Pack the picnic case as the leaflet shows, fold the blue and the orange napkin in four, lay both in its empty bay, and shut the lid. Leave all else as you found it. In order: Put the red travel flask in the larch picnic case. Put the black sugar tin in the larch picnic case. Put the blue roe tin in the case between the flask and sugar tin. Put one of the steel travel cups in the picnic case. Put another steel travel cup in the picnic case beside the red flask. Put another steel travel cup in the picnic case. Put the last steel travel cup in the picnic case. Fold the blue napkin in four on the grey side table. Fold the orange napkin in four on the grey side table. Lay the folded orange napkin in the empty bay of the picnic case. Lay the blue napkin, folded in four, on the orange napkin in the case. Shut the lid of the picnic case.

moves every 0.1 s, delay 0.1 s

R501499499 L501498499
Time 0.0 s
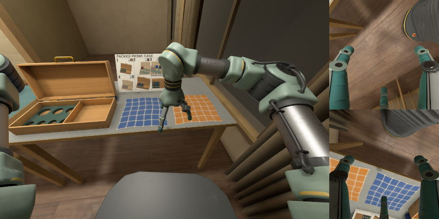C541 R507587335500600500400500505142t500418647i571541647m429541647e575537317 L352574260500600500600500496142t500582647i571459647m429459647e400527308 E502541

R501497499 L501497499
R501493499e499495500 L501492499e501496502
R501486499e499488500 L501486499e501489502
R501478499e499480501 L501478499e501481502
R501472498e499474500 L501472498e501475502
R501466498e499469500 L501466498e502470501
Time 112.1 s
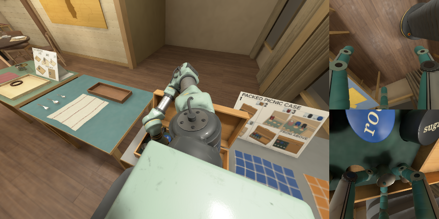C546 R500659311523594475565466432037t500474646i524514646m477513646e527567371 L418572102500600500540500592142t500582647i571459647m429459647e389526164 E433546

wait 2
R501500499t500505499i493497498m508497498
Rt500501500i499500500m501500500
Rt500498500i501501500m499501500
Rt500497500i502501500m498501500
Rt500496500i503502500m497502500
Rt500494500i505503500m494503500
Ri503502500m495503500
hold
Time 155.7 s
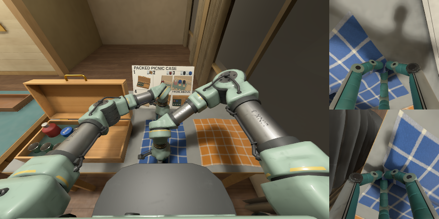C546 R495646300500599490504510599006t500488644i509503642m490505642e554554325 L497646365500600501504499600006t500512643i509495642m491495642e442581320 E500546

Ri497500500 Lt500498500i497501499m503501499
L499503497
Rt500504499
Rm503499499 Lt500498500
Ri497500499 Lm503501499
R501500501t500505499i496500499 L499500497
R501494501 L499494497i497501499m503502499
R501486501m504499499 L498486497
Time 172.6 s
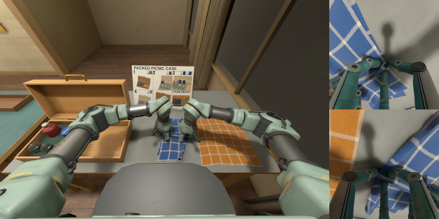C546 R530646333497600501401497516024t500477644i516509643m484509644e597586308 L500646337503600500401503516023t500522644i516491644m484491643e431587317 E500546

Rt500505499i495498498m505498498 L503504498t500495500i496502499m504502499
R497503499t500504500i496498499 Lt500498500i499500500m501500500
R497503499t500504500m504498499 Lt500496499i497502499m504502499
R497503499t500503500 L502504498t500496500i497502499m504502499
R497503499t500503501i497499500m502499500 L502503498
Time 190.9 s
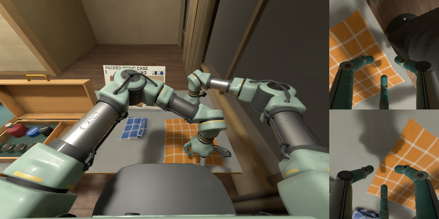C546 R539631367500600500497500400056t500464647i531518647m469518647e588560317 L537631297499599490497490401056t500536646i531482647m469482647e473550319 E500546

hold
R496509499 L496509498
R494520500 L494520498
R493531501 L493531497
R492534502501501500500 L493534498501501500500
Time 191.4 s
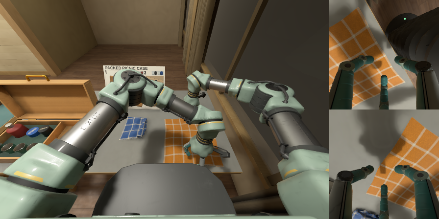C546 R538635367500600500497500400056t500464647i531518647m469518647e586563318 L536635297499599490497490401056t500536646i531482647m469482647e473553320 E500546

R494532501 L494532498
R495526500 L496526498
R498516499 L498517498
R499508498
Li500499500
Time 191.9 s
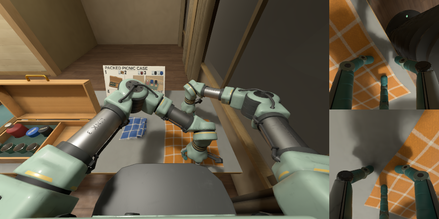C546 R536645368500600500496500400056t500464647i531518647m469518647e584569318 L535645297499600491497491401056t500536646i531483646m468482646e473559320 E500546

hold
hold
Rt500503500i497499500m502499500 L498504500t500499500i499500500m501501500
R500504498t500506499i493496499m507496499 Lt500495499i494503499m506503499
R500504497t500501499i499500500m501500500 L498505500t500492498i490505498m510505498
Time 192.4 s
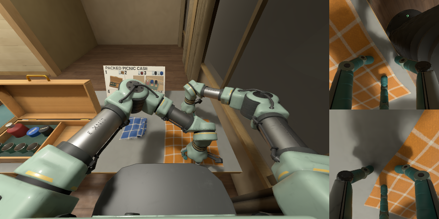C546 R536645368500600500496500400054t500466647i531517646m469517646e583569319 L535645298499600491496491400056t500535646i531483646m468482646e473559320 E500546

Rt500504499i495498499m505497499 L499504500t500494499i493503499m507503499
R500504497t500507498i492496498m508495498 L499503500t500494499i492504499m508504499
Rt500506499i493496499m507496499 L499503500t500497500i496502500m504502500
R500503496t500506498i492495498m508495498 Lt500495499i494504499m506504499
Rt500503500i497497500m503497500 Lt500497500i497502501m503502501
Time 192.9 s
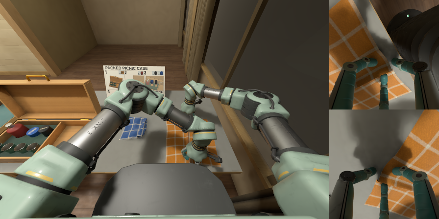C546 R536646368500600500496500400039t500473645i524515644m476514644e584569318 L535646298499600491497491400036t500527645i521487644m477486644e473559320 E500546

Rt500505499i495496499m505496499 L499502499t500495499i495503499m505503499
R500502497t500502500i498498500m502498500 L499502499t500498500i498501501m502502501
Rt500504499i495496499m504496499 Lt500496499i496503499m504503499
R500502497t500502500i499498500m501498500 L499502499t500499500i499502501m501502501
R500502497t500504499i496496499m504497499 L498503499t500502503i504499504m496499504
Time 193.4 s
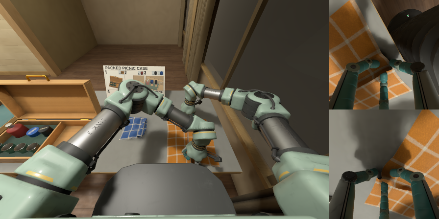C546 R536646367500600501496501400029t500476644i519512644m481512643e584570318 L535646299500600491496491400026t500522644i517489643m482489643e473560320 E500546

R500502497t500501501i500498501m501499501 L498503500t500501503i503500504m497499504
R500503497t500503500i497497499m503497499 L498503500499500500500t500499502i502500504m498499504
R500503497t500501501i500499501m500499501 Lt500495500i501500503m499500503
R500503497t500504499i496497499m503497499 L498505500i500500502m500500502
R500503496t500502501i500499501m500499501 Lt500495500i499500502m501500502
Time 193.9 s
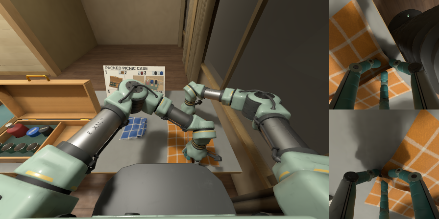C546 R536646367500600501496501400022t500479644i516510643m484510643e585570318 L535646299500600491496491400021t500520647i515492645m484491645e473560320 E500546

R500503496t500504499i497498499m503498499 L498506500
R500503496t500504500i496498499m504497499 Lt500496500i498500502m501499502
R500503496t500505499i496497499 L498506500m502499502
R500503496m504498499 Lt500496500i497500502m502499502
R500502495t500503500i497498500 L498506500m503499501
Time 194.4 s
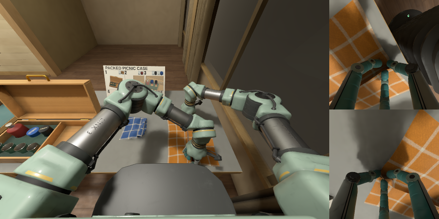C546 R536646366500600501496501400013t500484643i512507642m488507642e585570318 L535646300500600491496491400015t500515647i514494645m485494645e473559320 E500546

Rt500503500m502499499 Lt500498499i498499500m502498500
R500502495i498499499 L498506500t500494497i493501497m507501497
Rt500502500i498499499m502498500 Lt500491496i489503495m511503496
Rt500502500m503499500 L498505500m511503496
R500502496i498499500m503499500
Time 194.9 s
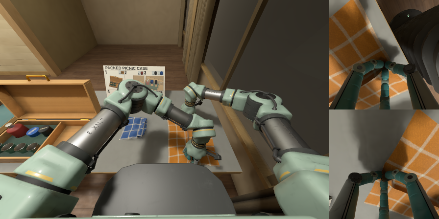C546 R536646365500600501496501400007t500488643i509505642m490505642e586570317 L535646300500600490497490401006t500509645i510497644m488496644e472560320 E500546

L499504500m508502497
Rt500502500i497499499m503499499
Ri497499499
hold
Rt500502500i496499499
Rm504499499
R500499497 L499501500
R500494497 L499496500
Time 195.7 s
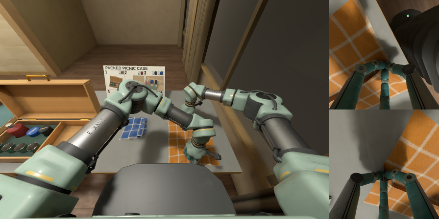C546 R536646365500600501496501400004t500490643i509504643m491504643e586570317 L535646301499599490497490401002t500508645i507498643m489496644e473560320 E500546

R499487498t500502500 L498489500
R498480499i496498498 L498481500
R490473499t500503499i495498498m505498498 L490474499i494502498m508503497
R477469498 L477469499
R463465499 L463466499t500495497i494502497
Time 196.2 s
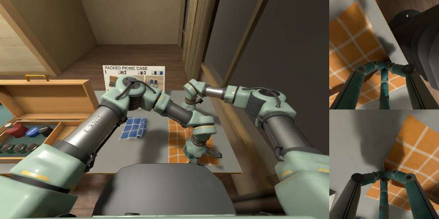C546 R534639364500600501496501400004t500490644i509504643m491504643e585565318 L532639300500600490496490401002t500508645i507497644m490495644e469554321 E500546

R451464500 L452464501
R446463501 L446463501
R444463500t500503499 L444463501
R444462500 L444463500m508504496
R444462500 L445463500e440474497
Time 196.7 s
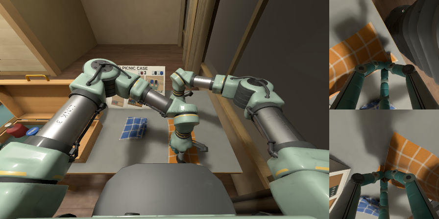C546 R516627365500600500496500400003t500491644i509504643m491505643e574559322 L515627301500600490497490401002t500508645i507497644m490495644e454545323 E500546

R444462500m506497498 L445463500
R444462500t500503499 L444463501
R445464500i494497498 L445464501
R446465499i494497497 L446465501
R453468499t500504498m506497497 L453469500
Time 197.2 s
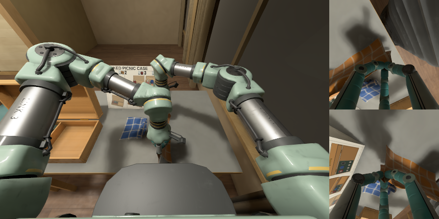C546 R492611366500600500496500400003t500490644i509504644m492504644e549548324 L491611302500600490497490401002t500508645i507498644m490495644e425531319 E500546

R462474499i493497497 L462474499
R475481499 L475482499
L487490499
Rt500505498
Rm507497497
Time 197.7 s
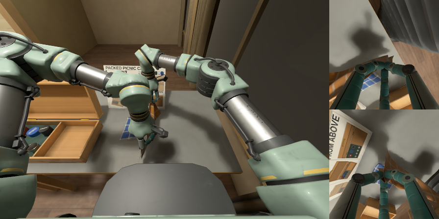C546 R482604366500600500496500400003t500490644i508504644m491504644e538544322 L481604303500600490496490401002t500508645i507498644m490495644e414527314 E500546

hold
Ri493497496
R500499498t500505498
hold
Rm507496496 L502499499
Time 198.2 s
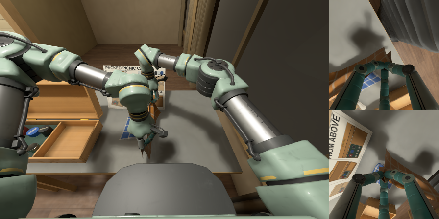C546 R481604366500600500496500400003t500491645i509504645m492504644e537544322 L480604302500600490496490401002t500508645i507498644m490495644e414526313 E500546

hold
L503499499
hold
hold
hold
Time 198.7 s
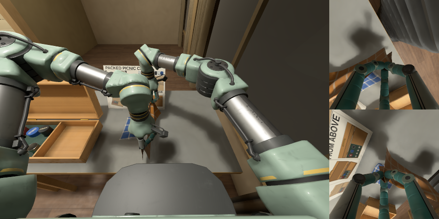C546 R481604366500600500496500400003t500491645i509504645m492505644e537544322 L481604303500600490496490401002t500508645i507498644m490495644e414526314 E500546

hold
R512509498 L510509498
R523519498 L520519498
R534529497 L531528498
R540532498 L538532498
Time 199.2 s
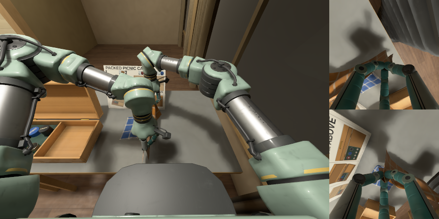C546 R485608366500600500496500400003t500491645i509504645m492505644e541546323 L484608303500600490497490401002t500508645i507498644m490495644e417528315 E500546

R542532497499500500500 L541532498
R543531497 L542532497
R542530496 L542531497
R542531496e538525498 L542531497
R541532497 L541532497
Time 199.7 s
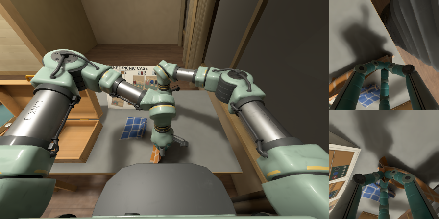C546 R501621365500600500496500400003t500491645i509504645m492505644e557553324 L500621302499599490497490401002t500508645i507498644m490495644e434538322 E500546

R541533497 L541533497
R541532498 L541533497
R542532498 L541532497
R542530497 L542530497
R542528497 L542528498t500495498
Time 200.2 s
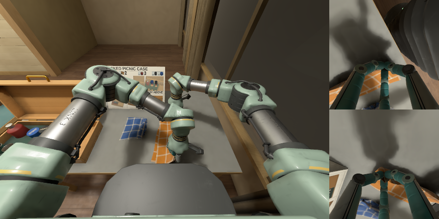C546 R518635365500600500496500400003t500491645i509504645m492505644e571563322 L516635301499599490497490401002t500508645i507498644m490495644e452550323 E500546

R540523497t500500499i498499498m502499498 L540524497t500500499i499499499m504501498
R535519497t500490501i507504501m493504501 L535519498t500510501i508494502m495495501
R524512498t500484502i513508502m487508502 L523511498t500517502i514490503m489492502
Rt500484502i514509503m486509503 L512505498t500517502i515490503m487491502
Rt500491501i509506502m490506502 Lt500510501i510494502m491495502
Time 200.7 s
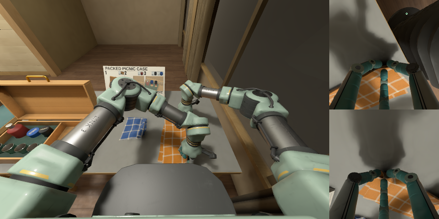C546 R531644364500600500496499400022t500480646i516509646m484509645e582568318 L530644301499599490496490401021t500519646i515491646m484491646e467558321 E500546

hold
Rm499501500
hold
hold
hold
hold
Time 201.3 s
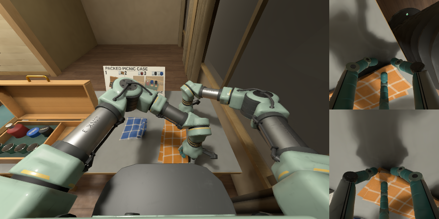C546 R532644364500600499496499400036t500474647i522513647m478513647e583569318 L531644300499600490497490401036t500526647i522487647m478487647e468559321 E500546

L497498500
hold
hold
L499499499
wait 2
R500483497500502500500t500492500i507504500m493504500 L498484500500494500500t500508500i507496500m493496500
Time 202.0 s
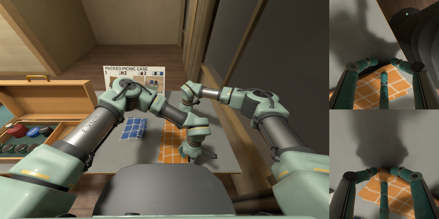C546 R532644364500600499496499400036t500474647i522513647m478513647e583569318 L530644301500600490496490401036t500526647i522487647m478487647e468558321 E500546

R500470494500506500500t500486500i513507500m488507500 L496470502500486501500t500514500i512493500m488493500
R501465491501512500500 L492465506501472502500
R501471487500518500500 L489472509501460504500
R501482484500521500500 L487482511501451505500
R501489484500523500500 L487489513501448505500e481507504
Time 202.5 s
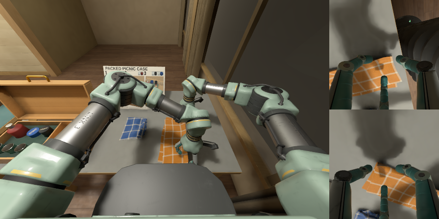C546 R533634361500600500480500402063t500460647i534520647m466520647e587563317 L528634304500600491534491406063t500540647i534481647m466480647e463553322 E500546

R502495485500521500500m499500500 L487494512501447504500e482510503
R501497487500518500500 L487498512501446504500
R500498489500514500500 L487499512501446504500
R500498491500511500500 L487499512501446504500
R500499490500512500500 L487500512501446504500
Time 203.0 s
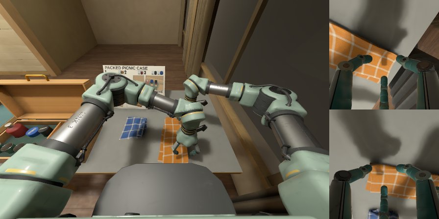C546 R533632356500600500457500410064t500460647i535520647m466520647e591563316 L523632309500600492589496454063t500540647i534480647m466480647e456555323 E500546

R501499489500514500500 L487500512501446504500
R501500487500517500500 L487500512501446504500
R501500486499518500500 L487499513501446504500
R501500486499519500500 L486500512501446503500e483515500
R501500486500520500500 L487500512502446503500e484518499
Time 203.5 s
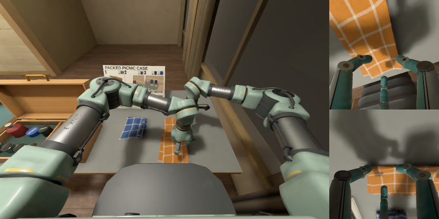C546 R534633352499600500440500420064t500460647i535520647m466520647e593565314 L519632314500600493598501519063t500540647i534480647m466480647e451559324 E500546

R501500486500520500500 L486500512502446503500e484516499
R501499485500520500500 L487500512501446503500e485517498
R502500485500520500500 L487500513501446503500e485515498
R502500485500520500500 L487500512501446502500
R501500485500520500500 L487500513501446502500
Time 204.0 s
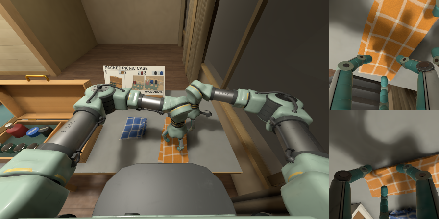C546 R535633346499600500419499442064t500460647i535520647m466520647e597568312 L513633320500600495552504585063t500540647i534480647m466480647e443567323 E500546

R501500485500521500500 L487500512501446502500
R501500485499521500500 L487500512501446502500
R501500485499521500500 L487500512501446502500
R501499485500521500500 L487499512501446501500
R501500484500521500500 L486500513501446501500
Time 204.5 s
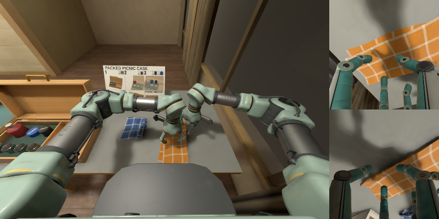C546 R535634341499600500406499465064t500460647i535520647m466520647e599571310 L509634325501600497488503599063t500540647i534480647m466480647e439571322 E500546

R502500485500520500500 L487499512501446501500
R501499486500519500500 L487500512500446501500
R501499488500516500500 L487500512500446501500
R501499490500513500500 L487500512500446500500
R500499492500511500500 L487500512501447500500
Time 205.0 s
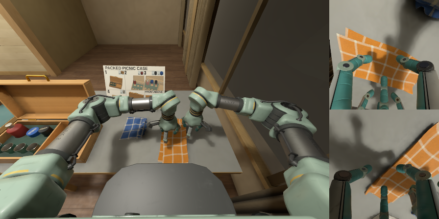C546 R536634336499600500400499492064t500460647i535520647m466520647e601575308 L504634330501600498419502558063t500540647i534480647m466480647e434578320 E500546

R500500492499510500500 L487500512501449500500e492508497
R500500493500508500500 L489499510501457500500
R500499494500506500500 L492499507500468500500
L495499504500480500500e498499500
hold
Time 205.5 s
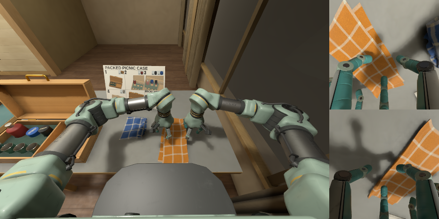C546 R537634333499600500400499502064t500460647i535520647m466520647e602576307 L500634334502600500400502509063t500540647i534480647m466480647e431580319 E500546

hold
hold
hold
R494507497500502500500 L495506496500503500500
R488515495500504501500 L492514494500505500500
R484524493500506501500 L489523492500506499500
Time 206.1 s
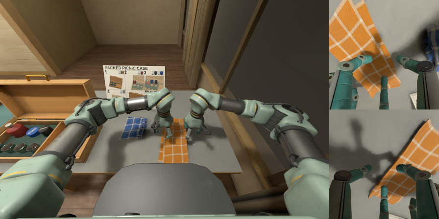C546 R536634333499600500400499504064t500460647i535520647m466520647e602576307 L500634335502600500400502503063t500540647i534480647m466480647e430580319 E500546

R484527493500506501500 L489526493501506499500
R489525494 L491526495
R494522496 L495522496
R498514498 L498514498
R499507499
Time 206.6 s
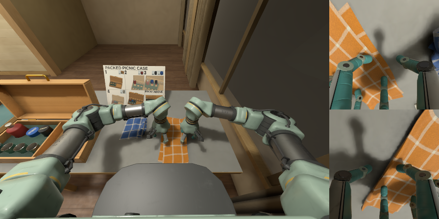C546 R532644331498600500401498510064t500460647i535520647m466520647e599584307 L496644333502600500401502510063t500540647i534480647m466480647e427586316 E500546

L499504499i501499500
hold
R500504499
Ri500501500m500501500
Rt500502500i497499500m503499500 L500504499t500498500i498501500m503502499
R499505499t500505499i492497498m507496498 Lt500495499i493504499m508504498
Rt500508499i489495498m510495498 L501504499t500492498i490506498m511506497
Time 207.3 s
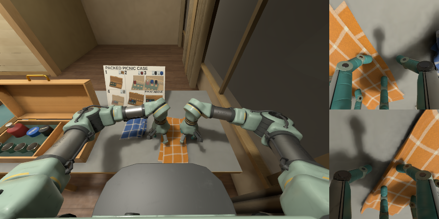C546 R531645332498600500401498510063t500460646i535519646m466519646e598585307 L496645333502600500401502510063t500540646i534481646m466481646e427587317 E500546

R498505499t500510498i489494497m511494497 Lt500490498i489506497m510506497
Rt500509499i493496499m506496499 L501503499i493505499m506504499
R497504499t500510499i494496499m506497499 L501503499t500493499i493504499m506503499
Ri497497500m503498500 L502502499t500495500i496503500m503502500
R497504499t500509499i495496499m505498499 L502502499t500494499i495503499m505503499
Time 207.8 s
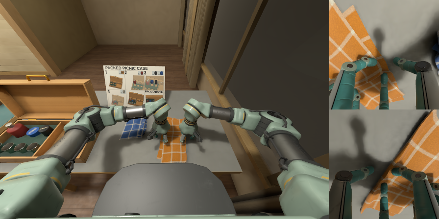C546 R531646332499600500401499510041t500467645i523514644m477513644e597585308 L496646333502600500401502510039t500530644i523486644m478487644e427587317 E500546

Rm503498500 L502502499t500495500i497502500m503502500
R497504499t500507499i495496498m504498499 Lt500494499i496503499m504502499
Rt500505500i497498499m502499500 L501502499t500496500i497502500m502501500
R497503498t500506500i496497499m504498499 L501502499t500496500i496503499m504502499e501500500
Rt500504500i498498500m502499500 L501502499i498502500m502501500e502499501
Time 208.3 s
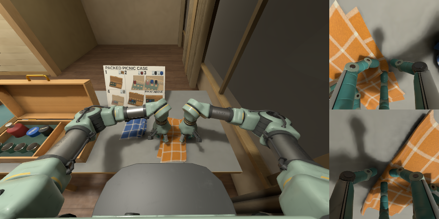C546 R530646332498600500401498510030t500474644i518511643m482510643e597585308 L497646333502600500401502510027t500524644i518489643m483490643e428587317 E500546

R497503498t500505500i496497500m504498500 L501502499t500496500i496503499m504502499
Rt500503500i497498500m502499500 L502502499t500498500i498501500m502501500
R497503498t500504500i496498499m504498500 Lt500496500i497502500m503502500
Rm502499500 L502502498t500498500i499501500
Rt500504500i496498499m503498500 L502502498t500497500i497502499m503502499
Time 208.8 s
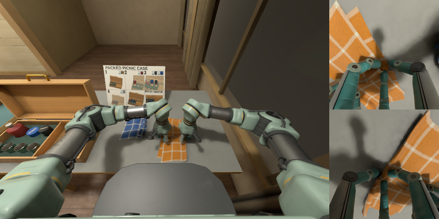C546 R530646332498600500401498510020t500479644i515509643m486508643e597585308 L498646333502600500401502510019t500520643i515492643m486492643e428586317 E500546

R498503499t500503500i498499500m501499500 L502502498t500498501i498501500m502501500
R497504499t500504500i497498499m503499499 L502502499t500497500i497501499m503501499
Ri498499500m502499500 L502502499t500499500i498500500m502500500
R497503498t500503500i497498499m503499499 Lt500497500i496502499m504502499
Rt500501501i499499500m501500500 L502502499t500497500
